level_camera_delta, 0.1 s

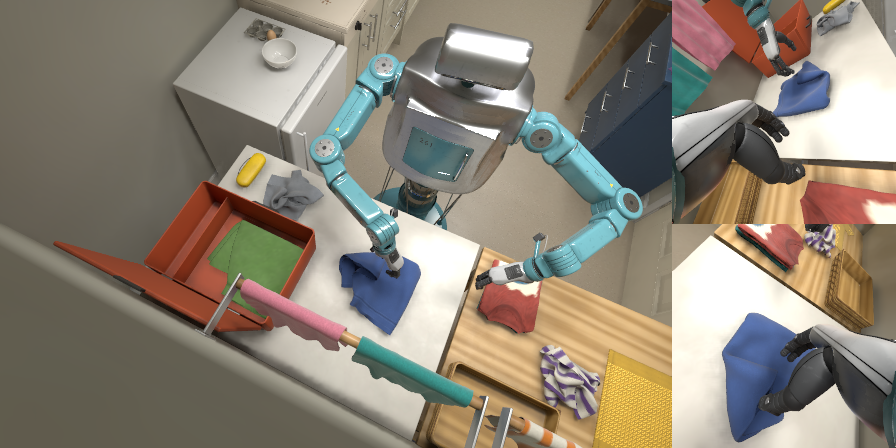R 164 1136 388, -28 93 24, 67 37 -65, 70, tips 16 4 124, 21 89 126, 4 90 125. L 484 1095 306, 0 100 0, 99 0 17, 50, tips 15 -14 124, 21 -80 126, 4 -79 125. Base. Camera 1278, 1 91 41, 100 -2 0

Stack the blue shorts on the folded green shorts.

R509514492506483507501t500500500i500500500 L500500500500500500501t500500500i500499499m500500500 B500500500
